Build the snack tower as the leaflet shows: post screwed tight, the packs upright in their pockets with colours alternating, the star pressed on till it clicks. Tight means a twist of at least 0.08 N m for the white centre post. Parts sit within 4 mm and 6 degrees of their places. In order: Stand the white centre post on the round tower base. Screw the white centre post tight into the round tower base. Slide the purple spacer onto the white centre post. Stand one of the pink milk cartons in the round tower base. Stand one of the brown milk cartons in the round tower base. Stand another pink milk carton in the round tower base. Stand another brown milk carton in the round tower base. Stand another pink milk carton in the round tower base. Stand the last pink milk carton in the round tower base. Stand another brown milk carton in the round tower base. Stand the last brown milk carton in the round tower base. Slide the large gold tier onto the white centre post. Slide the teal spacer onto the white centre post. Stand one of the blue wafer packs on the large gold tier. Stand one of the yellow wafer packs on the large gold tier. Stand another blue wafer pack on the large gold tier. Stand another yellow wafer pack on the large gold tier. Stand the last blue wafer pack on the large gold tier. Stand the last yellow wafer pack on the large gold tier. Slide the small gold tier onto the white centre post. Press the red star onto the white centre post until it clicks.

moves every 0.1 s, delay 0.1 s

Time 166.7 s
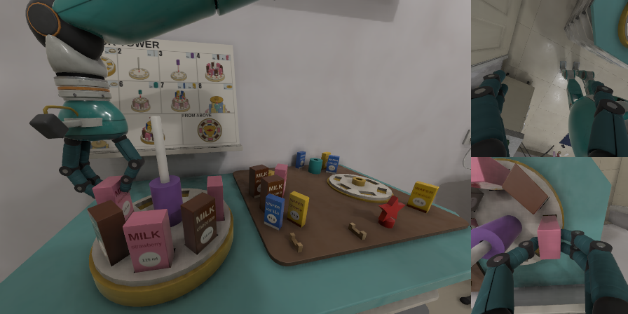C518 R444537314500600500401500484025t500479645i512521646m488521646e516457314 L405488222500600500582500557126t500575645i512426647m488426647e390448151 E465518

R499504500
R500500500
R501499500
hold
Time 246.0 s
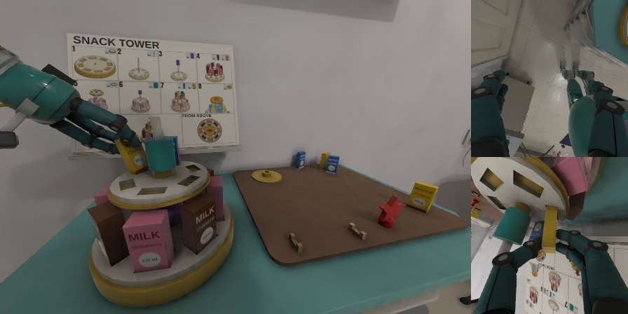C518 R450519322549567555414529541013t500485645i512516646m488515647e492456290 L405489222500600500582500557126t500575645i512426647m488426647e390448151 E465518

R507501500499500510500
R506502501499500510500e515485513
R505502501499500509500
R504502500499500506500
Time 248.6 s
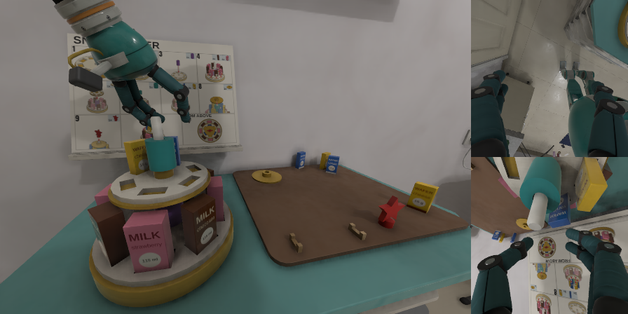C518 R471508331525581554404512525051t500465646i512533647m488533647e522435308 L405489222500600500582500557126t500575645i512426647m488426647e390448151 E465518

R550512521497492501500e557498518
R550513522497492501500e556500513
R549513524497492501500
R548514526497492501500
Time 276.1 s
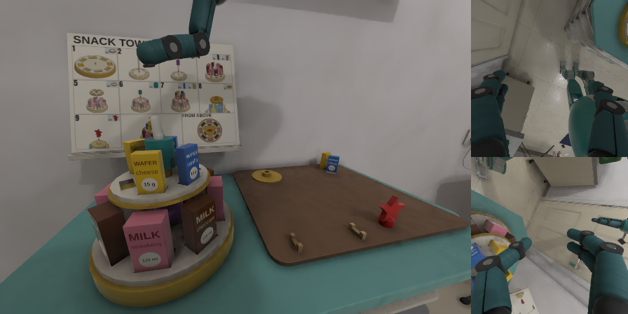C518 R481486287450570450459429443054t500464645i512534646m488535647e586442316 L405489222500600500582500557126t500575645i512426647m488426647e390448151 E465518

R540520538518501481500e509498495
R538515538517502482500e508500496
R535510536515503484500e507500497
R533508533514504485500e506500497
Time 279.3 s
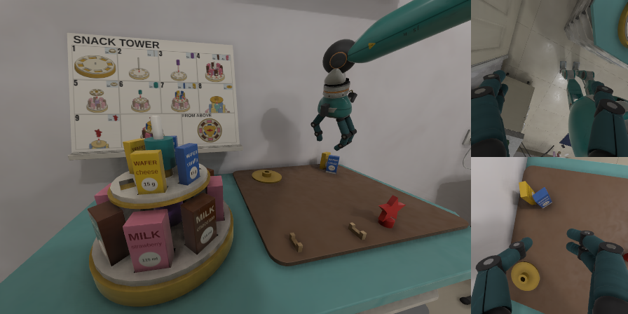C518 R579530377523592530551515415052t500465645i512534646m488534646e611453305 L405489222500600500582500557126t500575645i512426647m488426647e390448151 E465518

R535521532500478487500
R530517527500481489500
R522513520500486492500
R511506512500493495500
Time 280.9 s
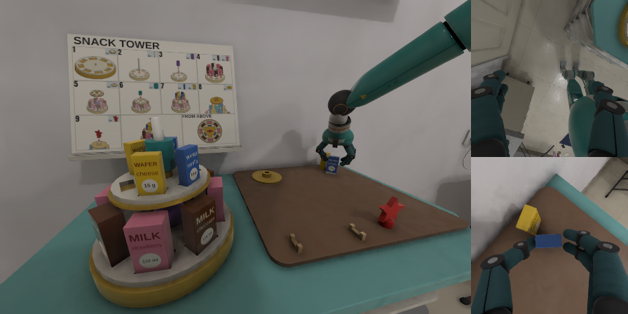C518 R595551394529587540581499442039t500472645i512528646m488528646e605461312 L405489222500600500582500557126t500575645i512426647m488426647e390448151 E465518

Rt500504500i500496500m500496500
Rt500505500m500495500
Rt500505500i500495500m500495500
Rt500505500i500495500m500495500
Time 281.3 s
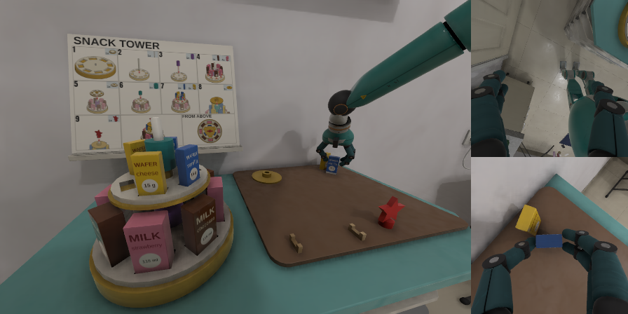C518 R595551394529587540581499442036t500473645i512526647m488526647e605461312 L405489222500600500582500557126t500575645i512426647m488426647e390448151 E465518

Rt500505500i500495500m500495500
Rt500502499i500499499m500498499
Rt500506498i500496499m500495499
Rt500511496i500492497m500492497
R500498500t500512496i500491497m500491497
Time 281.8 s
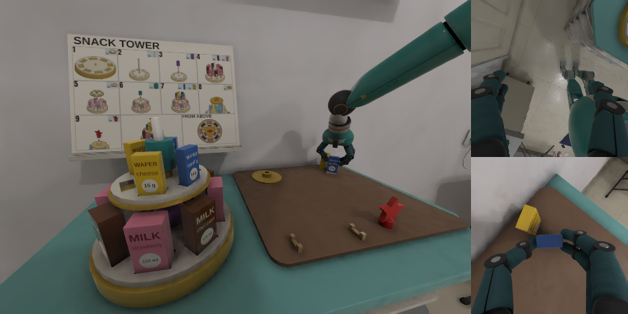C518 R595551394529587540581499442032t500475645i512525647m488524647e605461312 L405489222500600500582500557126t500575645i512426647m488426647e390448151 E465518

R497487498t500512496i500490497m500491497
R491475495i500491498m500491498
R478473488
R463476480500502500500
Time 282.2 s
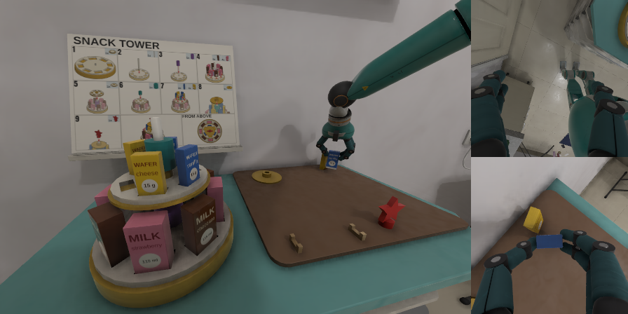C518 R592544392529587540582499442031t500476645i512524646m488524646e607459310 L405489222500600500582500557126t500575645i512426647m488426647e390448151 E465518

R456479476500503500500
R455480475500503500500e494492503
R456480475500503500500e490491505
R455480475
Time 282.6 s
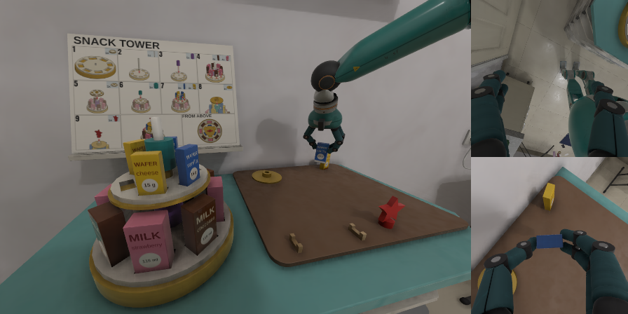C518 R574534381531586540579500439031t500476645i512524646m488524646e606455310 L405489222500600499582500557126t500575645i512426647m488426647e390448151 E465518

R455480476499503500500
R455481475499503500500
R455480475500503500500
R456480475500503500500
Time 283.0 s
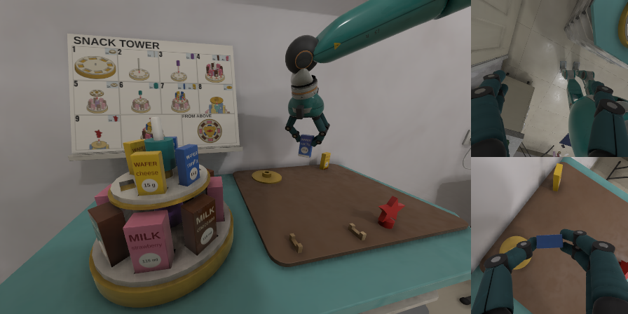C518 R554525370532587538577500436031t500476645i512524646m488524646e599453314 L405489222500600500582500557126t500575645i512426647m488426647e390448151 E465518

R455481475499503500500e471492512
R455481476499503500500e468489511
R455480476500503500500
R459481477500503500500
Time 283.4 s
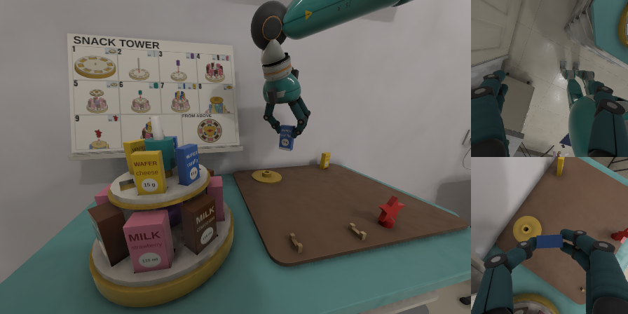C518 R534517359534587537574499433031t500476645i512524646m488524646e587449319 L405489222500600499582500557126t500575645i512426647m488426647e390448151 E465518

R475489485
hold
R500500500
hold
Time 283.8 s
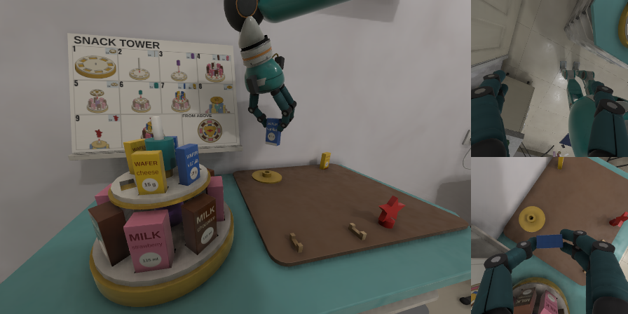C518 R525512354535587536573499431031t500476645i512524646m488524646e578447321 L405489222500600500582500557126t500575645i512426647m488426647e390448151 E465518

R497499499
R481492490500501500500
R464484480500502500500
R455480475500502500500e458489502
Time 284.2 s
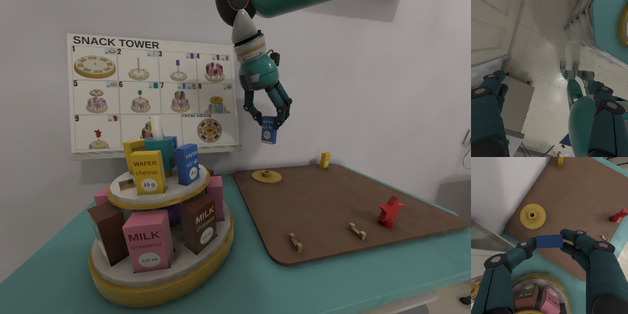C518 R520510351535587535572499431031t500476645i512524646m488524646e574447322 L405489222500600500582500557126t500575645i512426647m488426647e390448151 E465518

R454479475500503500500e455485498
R455480475500503500500e454478492
R456480474500503500500e454473486
R456480475500503500500e454478484
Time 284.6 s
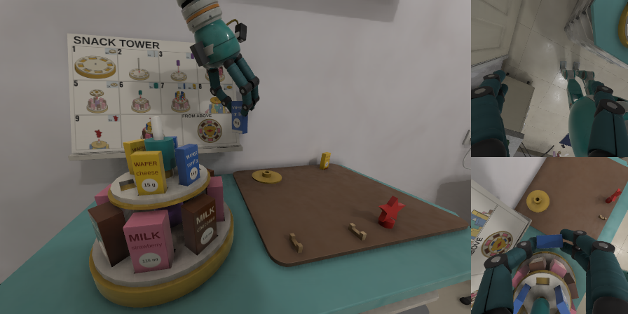C518 R500501339536587534569499428031t500476645i512524646m488524646e555440321 L405489222500600499582500557126t500575645i512426647m488426647e390448151 E465518

R455479475500502500500e453480480
R455480475500502500500e455479475
R455480474500503501500e455482472
R456485472500503500500e455489471
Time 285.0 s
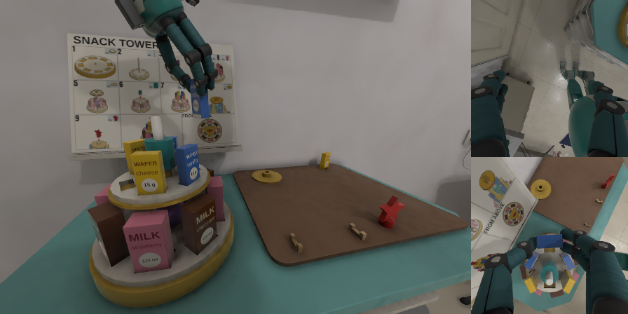C518 R480492328538587532566499425031t500476645i512524646m488524646e534430312 L405489222500600500582500557126t500575645i512426647m488426647e390448151 E465518

R457489469500502500500e455493469
R459494467500502500500e459499470
R462498467501502501500
R472511475501502501500
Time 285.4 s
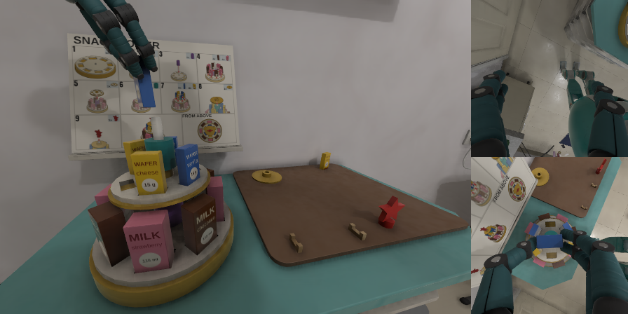C518 R462488314539587531563499422031t500476645i512524646m488524646e515427299 L405489222500600500582500557126t500575645i512426647m488426647e390448151 E465518

R484522486500501500500
R494530495
R499533499
R500533500
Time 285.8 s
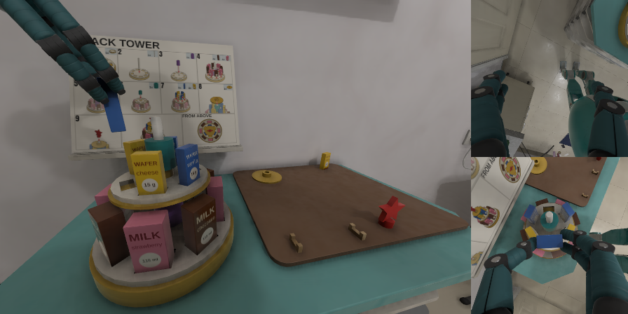C518 R455498308540586531562499421031t500476645i512524646m488524646e506433294 L405489222500600500582500557126t500575645i512426647m488426647e390448151 E465518

R500532499
R500531499
R501527500
R501516500
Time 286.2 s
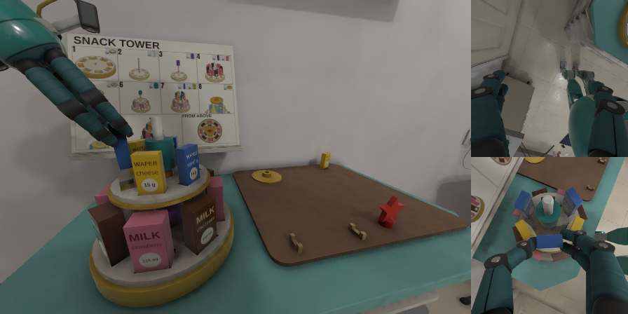C518 R455512308540587531562499422031t500476645i512524646m488524646e504439297 L405489222500600500582500557126t500575645i512426647m488426647e390448151 E465518

R500505500
hold
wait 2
R499501500500500499500
R497503499501500497500
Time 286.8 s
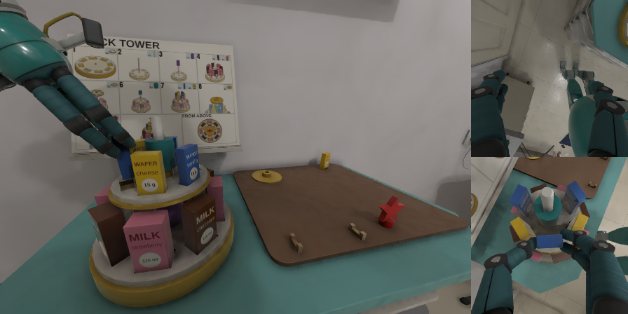C518 R455515308540587531562499422031t500476645i512524646m488524646e503441297 L405489222500600500582500557126t500575645i512426647m488426647e390448151 E465518

R496504498501499495500
R496504498501499494500
R496504498501500494500
R496504498502500494500
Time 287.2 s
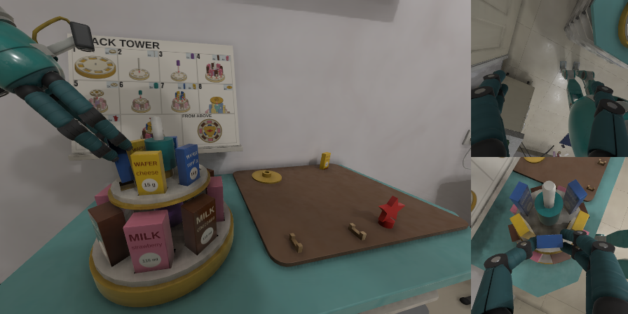C518 R454516308545584532562496422031t500476645i512524646m488524646e499445294 L405489222500600500582500557126t500575645i512426647m488426647e390448151 E465518

R495504499502499493500
R495504499502499492500
R497504499
R499503500501500498500
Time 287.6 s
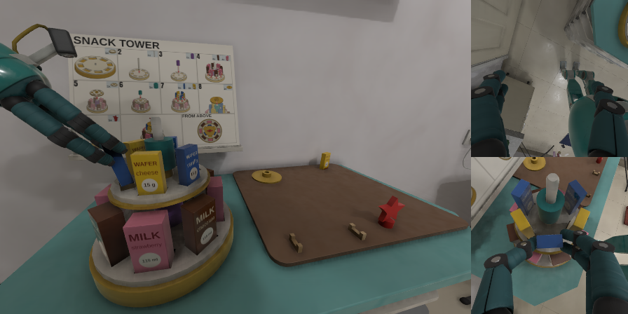C518 R452518307553577534562491422031t500476645i512524646m488524646e493451289 L405489222500600500582500557126t500575645i512426647m488426647e390448151 E465518

R498502501
R497501500500500501500
R500500500499500505500
R504500501498500509500
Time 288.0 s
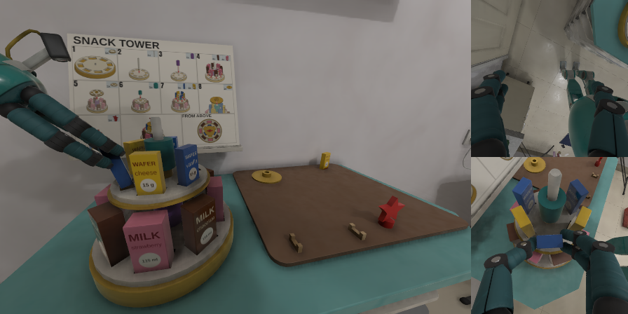C518 R451519307554577535562491422031t500476645i512524646m488524647e491453287 L405489222500600500582500557126t500575645i512426647m488426647e390448151 E465518

R506500502498500510500
R506501502498500509500
R506502501498500508500
R505503500498500507500
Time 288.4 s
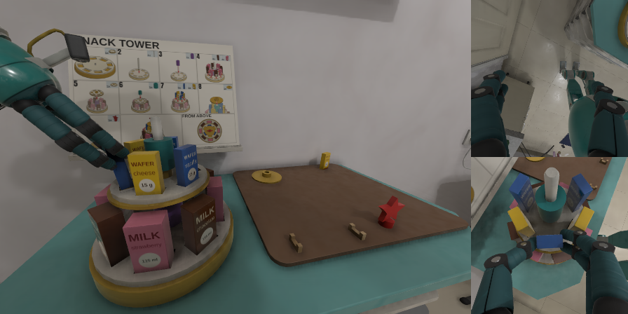C518 R453519308544584533563498422031t500476645i512524646m488524647e498446294 L405489222500600500582500557126t500575645i512426647m488426647e390448151 E465518

R503503500
R502504500499500501500
hold
hold
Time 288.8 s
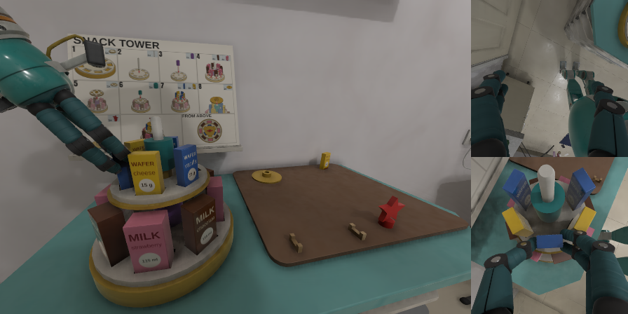C518 R455521308538587531563500422031t500476645i512524646m488524647e502444298 L405489222500600500582500557126t500575645i512426647m488426647e390448151 E465518

Rt500509497i500492498
Rt500504499i500497499m500496499
Rt500499500i500501500m500501500
Rt500498500i500502500m500502500
Rt500498500i500503500m500503500
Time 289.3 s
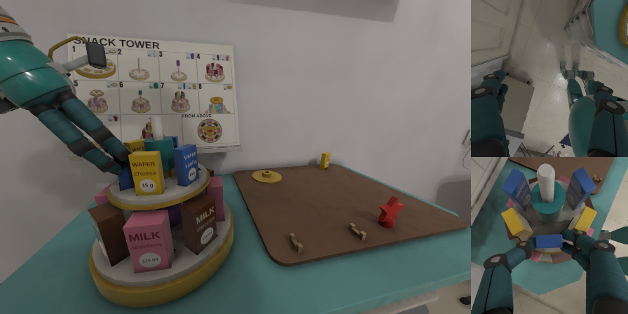C518 R455521308538587531563500422033t500475645i512524646m488524647e502444298 L405489222500600500582500557126t500575645i512426647m488426647e390448151 E465518

Rt500497500i500503500m500503500
Rt500498500i500503500
hold
R500499500i500501500m500501500
